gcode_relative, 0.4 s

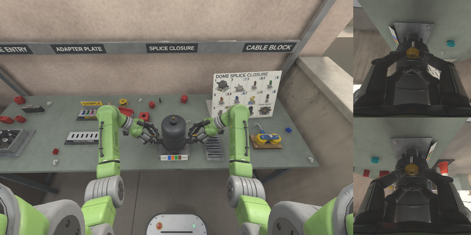R 508 -84 931, -1 71 -70, -100 -2 -1, 19, tips 19 -18 146, 18 18 146, -18 5 145, -18 -4 145. L 505 114 929, 0 -69 -72, 100 2 -1, 20, tips 18 19 145, 18 -18 146, -18 -5 145, -18 5 145. Base. Head 0 52. Camera 109 0 1600, 61 0 -79, 0 -100 0

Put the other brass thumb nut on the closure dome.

T1 G91 G1 X0.5 Y7.6 Z-4.8 A0.5 B0.5 C0.0 S5.0
T1 M100 (thumb) 0.0 -6.2 3.5
T1 M100 (index) 0.0 10.4 6.6
T1 M100 (middle) 0.0 10.2 7.2
T1 M100 (ring) 0.0 -9.4 7.2
T2 G91 G1 X1.1 Y-7.0 Z-2.8 A-2.2 B0.1 C0.0 S6.3
T2 M100 (thumb) 0.0 7.4 4.2
T2 M100 (index) 0.0 -10.4 6.8
T2 M100 (middle) 0.0 -10.0 7.5
T2 M100 (ring) 0.0 9.7 7.7
